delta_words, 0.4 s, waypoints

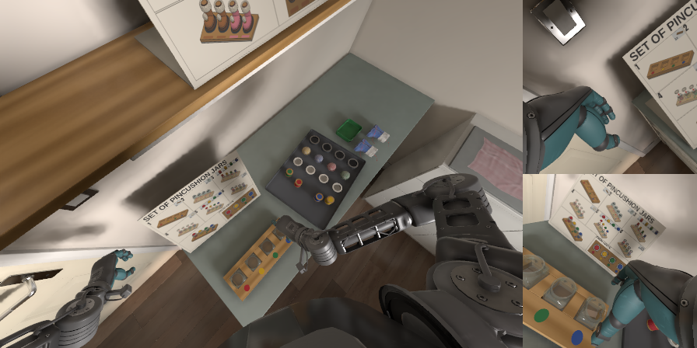R 87 744 45, 0 100 0, -74 0 68, 66, tips 15 -9 124, 15 100 126, 7 44 74, -10 40 66. L -449 663 -69, -2 100 0, 58 1 -82, 29, tips 15 -25 124, 24 -69 125, 6 -69 126, -10 -40 66. Base. Head -19 69. Camera 871, 0 93 36, 100 0 0

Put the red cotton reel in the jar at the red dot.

R right 32 up 1 away 74 cw 1 close 30t500523501i500480500m500499500r500500500 L right 0 open 1t500500500i500500501m500500500r500500500 B500500500 E500500
